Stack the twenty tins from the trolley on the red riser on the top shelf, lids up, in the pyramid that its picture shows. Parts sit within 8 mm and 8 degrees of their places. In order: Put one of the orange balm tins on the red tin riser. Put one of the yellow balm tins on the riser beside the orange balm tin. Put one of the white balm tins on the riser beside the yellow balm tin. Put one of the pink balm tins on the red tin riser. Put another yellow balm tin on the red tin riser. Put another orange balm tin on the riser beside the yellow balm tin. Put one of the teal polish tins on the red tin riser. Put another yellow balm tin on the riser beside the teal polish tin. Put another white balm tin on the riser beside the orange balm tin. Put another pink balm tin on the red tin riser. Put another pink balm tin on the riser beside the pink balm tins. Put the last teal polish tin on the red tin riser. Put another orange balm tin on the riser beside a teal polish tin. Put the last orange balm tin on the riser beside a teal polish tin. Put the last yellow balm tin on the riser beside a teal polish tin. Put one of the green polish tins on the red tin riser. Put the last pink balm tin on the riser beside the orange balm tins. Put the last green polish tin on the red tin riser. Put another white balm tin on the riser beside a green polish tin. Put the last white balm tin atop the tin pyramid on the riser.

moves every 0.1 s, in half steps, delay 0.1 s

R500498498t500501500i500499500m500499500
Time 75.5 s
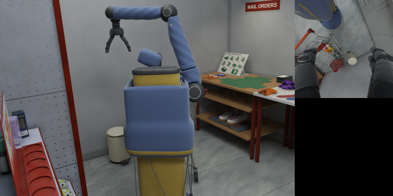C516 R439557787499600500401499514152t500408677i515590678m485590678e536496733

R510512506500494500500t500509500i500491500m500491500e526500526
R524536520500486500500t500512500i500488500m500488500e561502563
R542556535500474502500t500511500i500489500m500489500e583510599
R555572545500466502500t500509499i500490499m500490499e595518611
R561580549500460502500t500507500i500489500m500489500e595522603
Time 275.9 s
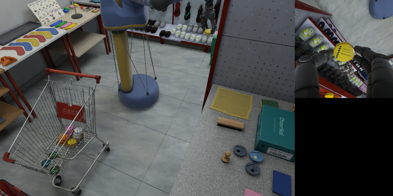C543 R618683641515598508458499591059t500458676i515539678m485541678e517596575

R585460486498506499500e548442539
R598456483498506499500
R604456481498506499500
R610456480498508499500
R611458478498508499500e574466558
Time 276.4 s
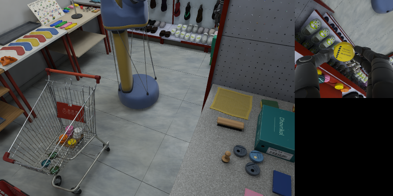C543 R645673635515599507463499593059t500458676i515539678m485541678e533584587

R610462477498508499500
R610464477497508498500
R611470476497508498500
R613476472497508498500e586490582
R610486470497506498500e585496586
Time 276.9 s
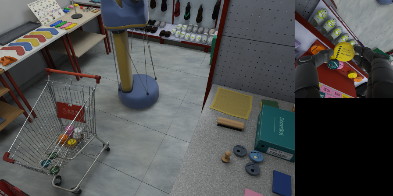C543 R672666628514599506469499595059t500458676i515539678m485541678e550578601

R603494470497504498500e588512589
R589504472e582522584
R571514476498502496500
R549520482
R527524488
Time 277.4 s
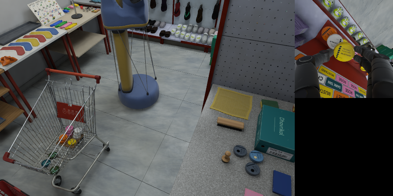C543 R697668619515599505472499596059t500458676i515539678m485541678e574581625

R511514496
R500504500
R496496502498500499500
hold
R496498505
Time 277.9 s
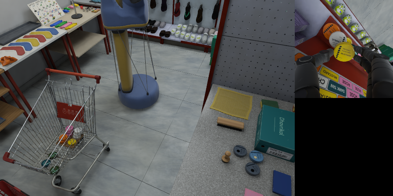C543 R699671618515599504472500596059t500458676i515539678m485541678e575582626

R498508506
R500516507
R498522506499500502500
R496522505
R496520505
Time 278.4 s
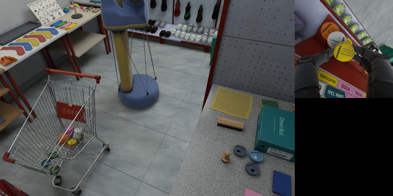C543 R700676619515599504472500596059t500458676i515539678m485541678e577585626

R496512502
R496504502
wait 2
R496498502
hold
R496498505
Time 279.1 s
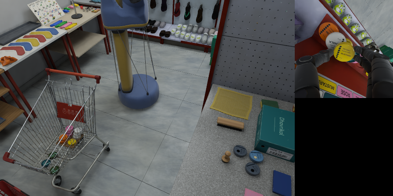C543 R700678619515599504472500596059t500458676i515539678m485541678e577586625

hold
R498500506
R496500505
hold
hold
Rt500508498i500494499m500494499
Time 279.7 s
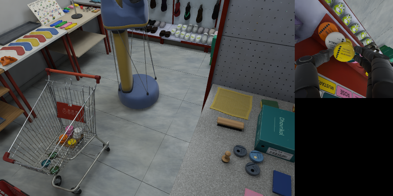C543 R700678620515599504472500596062t500457677i515539678m485542678e577586626

Rt500502500i500499500m500499500
Rt500499500i500501500m500501500
Rt500498500i500503500m500503500
Rt500497500i500504500m500504500
Rt500495500i500507500m500505500
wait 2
Rt500499500
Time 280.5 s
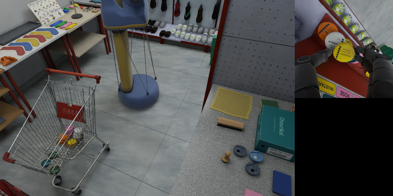C543 R700678620515599504472500596073t500451677i515546678m485547677e577586625

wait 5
R498494503
hold
hold
hold
R495478504
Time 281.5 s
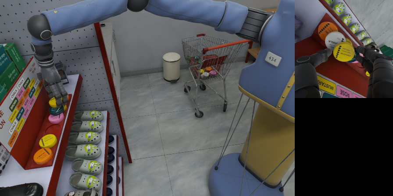C540 R374648436490599489574500433073t500451677i515546678m485547677e482556496

R511456500
R527436502
R548432507
R576444513e519464566
R601464516
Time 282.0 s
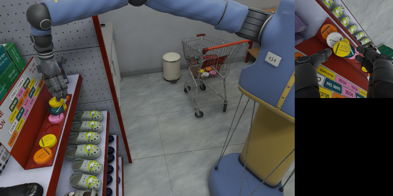C540 R381635437489599489574501433073t500451677i515546678m485547677e486547507

R617488525
R622508532499500498500
R624526537e524522615
R623534540499500496500e524526606
R623538540e526532599
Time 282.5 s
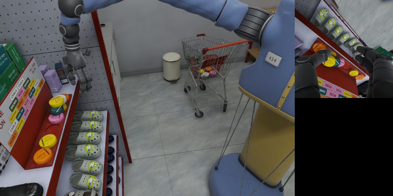C540 R408635444487599489574502433073t500451677i515546678m485547677e493547533

R621542541499500496500e526540595
R617542542e529542590
R617544542e529546585
R613546542e528546577
R606544540499498498500e530544572
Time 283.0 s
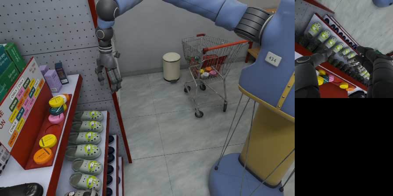C540 R442647455487598488574502433073t500451677i515546678m485547677e503558562

R590538533
R573530527499500496500
R544518515
R519508505
hold
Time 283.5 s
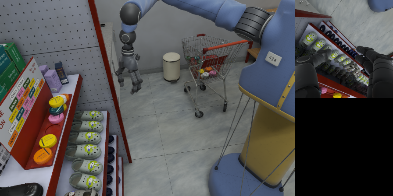C540 R460655462487598487574501433073t500451677i515547678m485547677e508565572

hold
hold
hold
hold
R503496501
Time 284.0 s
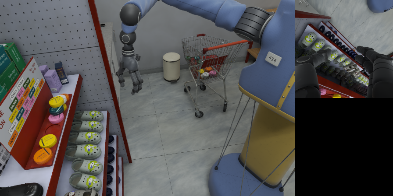C540 R460656462488598487574500433073t500451677i515546678m485547677e508565572

hold
hold
hold
B498498497
R504496499 B494493488
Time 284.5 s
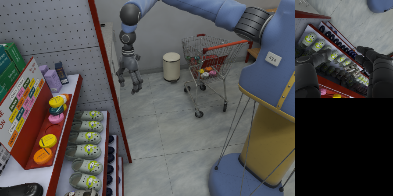C540 R460656463488599487574500433073t500451677i515546678m485547677e509565573

B488487478
B482482468
B476477459
B470471450
B466467443
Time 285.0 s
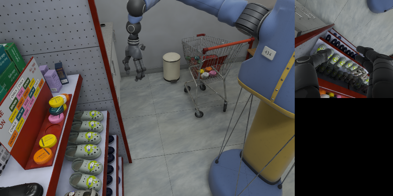C540 R466655497487599489566500425073t500451677i515547678m485547677e524566597

B463464435
B459462430
B457460427
B456459425
B455458424
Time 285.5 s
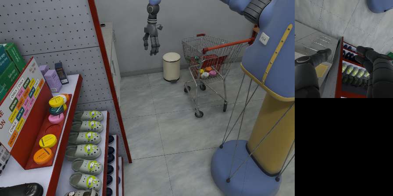C540 R498655580484598492543500410073t500451677i515547678m485547677e585565664

B455458425
B456459425
B459462430
B461464434
B465467440
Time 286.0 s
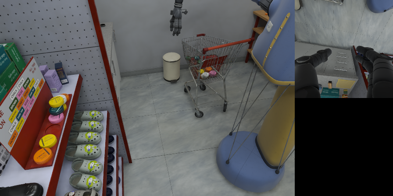C540 R549655648483598497518500402073t500451677i515547678m485547677e654565705

B471471448
B475475456
B480481466
B486486475
B492492486
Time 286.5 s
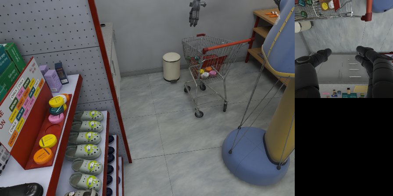C540 R583655678482598499504500400073t500451677i515546678m485547677e692565719

hold
hold
hold
hold
hold
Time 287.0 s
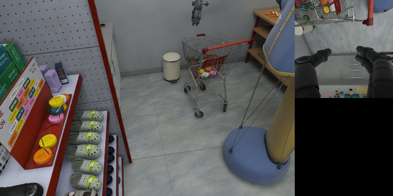C540 R586656680483599500502500400073t500451677i515547678m485547677e699565721

R519514516502492499500t500501500m500499500
R531534531503482497500
R545552545503474497500
R553562554503468497500
R561572562504460494500
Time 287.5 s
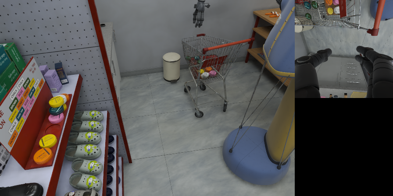C540 R594664688485599499517501401072t500452677i515547678m485547678e706571722

R562576564504454494500e554546507
R562578566504450494500
R560578565504448494500
R560582565503446492500
R557584564503444492500
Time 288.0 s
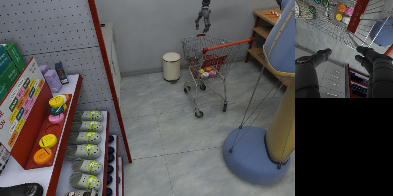C540 R612688707493600495563500422072t500452677i515547678m485546678e722586724

R556584562502442495500
R556586562502440495500e519520499
R552590561500440494500
R547592559500440494500
R543598554498440494500
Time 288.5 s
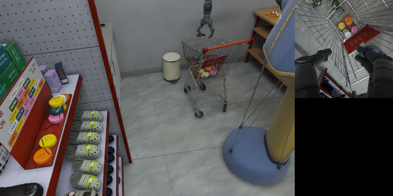C540 R626713724503600492594495466072t500452677i515547678m485546678e725591724

R536602548497440497500
R528608543497440497500e438498501
R520610535495442498500
R510614526494444496500
R504618516494446496500e388522493
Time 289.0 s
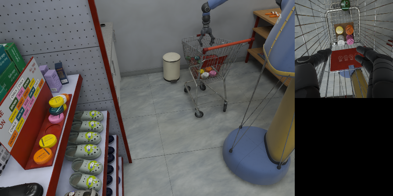C540 R633744735512599490597490520072t500452677i515547678m485546678e708592725

R494616502493450498500e383530488
R494616490492452501500
R493614471492456501500
R494610453494462500500
R494606440496472500500e414564472
